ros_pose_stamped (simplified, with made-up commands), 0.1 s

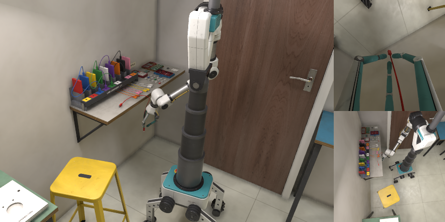R 403 -221 586, 35 -7 -93, 89 33 31, 19, tips 0 -15 200, 14 8 200, -13 8 199. Base. Camera -278 1327 1737, 27 -81 -52, -94 -34 4
pose: {position: {x: 0.4026, y: -0.2212, z: 0.5862}, orientation: {x: 0.576, y: 0.797, z: 0.075, w: 0.168}}
gripper: {position: 0.0185}
thumb: {thumb_x: 0.0000, thumb_y: -0.0155, thumb_z: 0.1998}
index: {index_x: 0.0138, index_y: 0.0079, index_z: 0.1996}
middle: {middle_x: -0.0135, middle_y: 0.0079, middle_z: 0.1994}
base: {forward: 0.0000, left: 0.0000, turn_left: 0.000}

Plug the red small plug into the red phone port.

pose: {position: {x: 0.4058, y: -0.2160, z: 0.5768}, orientation: {x: 0.575, y: 0.797, z: 0.075, w: 0.169}}
gripper: {position: 0.0172}
thumb: {thumb_x: 0.0000, thumb_y: -0.0145, thumb_z: 0.1999}
index: {index_x: 0.0139, index_y: 0.0078, index_z: 0.1997}
middle: {middle_x: -0.0128, middle_y: 0.0079, middle_z: 0.1994}
